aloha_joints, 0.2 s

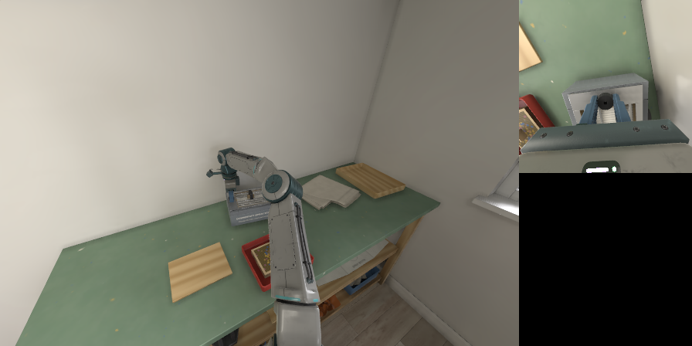R joints 33 59 56 59 -46 82 117, 707 -110 975, 0 0 -100, 97 -26 0, 27. Torso joints 496. Base. Camera 3 107 1532, 76 -41 -50, -47 -88 0
[0.581, 1.034, 0.976, 1.022, -0.799, 1.423, 2.047, 0.24, 0.496, 0.000, 0.000, 0.000]

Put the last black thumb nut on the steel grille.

[0.551, 0.994, 0.873, 1.034, -0.711, 1.381, 2.565, 0.15, 0.495, 0.000, 0.000, 0.000]
